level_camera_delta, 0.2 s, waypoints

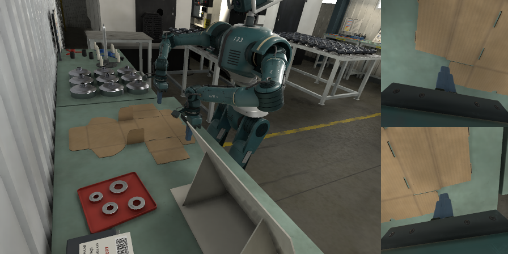R -128 555 1255, -3 100 -1, -42 0 91, 0. L 41 556 893, -3 100 -1, -42 0 91, 0. Base. Camera 1454, 4 49 87, 100 -9 0

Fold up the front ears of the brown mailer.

R517532510500500497500 L519532507501500498500 B500500500
